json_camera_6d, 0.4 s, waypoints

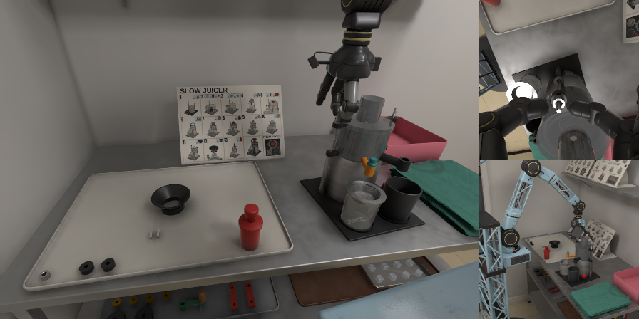R 266 -115 646, -1 86 51, 11 -51 85, 26, tips 0 -26 158, 30 115 165, 0 23 160, -30 115 165. Camera 500, 1 -86 -51
{"arm": {"position": [0.266, -0.115, 0.646], "rotation": [-0.994, -0.064, 0.085, 0.106, -0.509, 0.854], "gripper": 0.026, "thumb": [0.000, -0.026, 0.158], "index": [0.030, 0.115, 0.165], "middle": [0.000, 0.023, 0.160], "ring": [-0.030, 0.115, 0.165]}}

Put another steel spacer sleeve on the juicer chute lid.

{"arm": {"position": [0.202, -0.104, 0.622], "rotation": [-0.992, -0.073, 0.099, 0.123, -0.507, 0.853], "gripper": 0.039, "thumb": [0.000, -0.033, 0.158], "index": [0.030, 0.125, 0.158], "middle": [0.000, 0.031, 0.160], "ring": [-0.030, 0.124, 0.157]}}
